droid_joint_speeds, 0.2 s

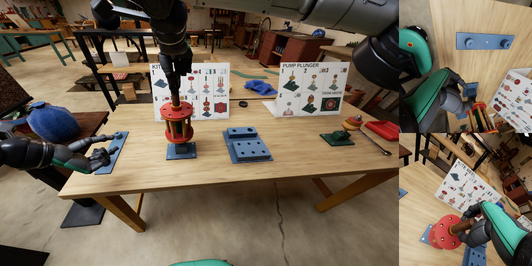R joints 127 17 -94 88 80 -85 75, 556 32 1081, -1 0 -100, 100 -6 -1, 27, tips 15 26 124, 24 67 125, 6 69 125, -10 42 57, -22 41 52. L joints 52 98 -53 130 -76 34 -23, 478 239 933, 68 -72 -14, 9 -11 99, 18, tips 15 -24 125, 15 -70 126, 6 -43 74, -10 -40 66, -22 -39 59. Torso joints 196. Base. Head -5 32. Camera 169 -8 1248, 73 -7 -68, -9 -100 2

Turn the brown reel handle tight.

[-0.37, 0.50, 0.36, 0.09, 0.46, 0.87, -2.29, 0.71, 0.000, 0.000, 0.000, 0.000, 0.000, 0.000, 0.000, 0.000, 0.000, 0.000, -0.006, 0.008, 0.004, -0.001, 0.014, 0.01, 0.01, 0.01, 0.01, 0.00, 0.00, 0.00, 0.81, 0.000, 0.000, 0.000, 0.000, 0.000, 0.000, 0.000, 0.000, 0.000, 0.000, 0.000, 0.000, 0.000, 0.000, 0.000, -0.003, 0.000, 0.000, 0.00, 0.00, 0.00]
